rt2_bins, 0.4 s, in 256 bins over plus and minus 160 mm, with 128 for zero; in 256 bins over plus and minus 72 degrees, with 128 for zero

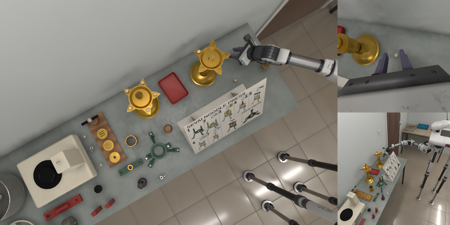R 951 111 883, 51 28 -82, 44 -90 -3, 32. Base. Camera 729 599 2056, 9 -5 -99, -48 -88 0

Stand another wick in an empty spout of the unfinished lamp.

0 126 127 108 127 129 129 182 128 128 128
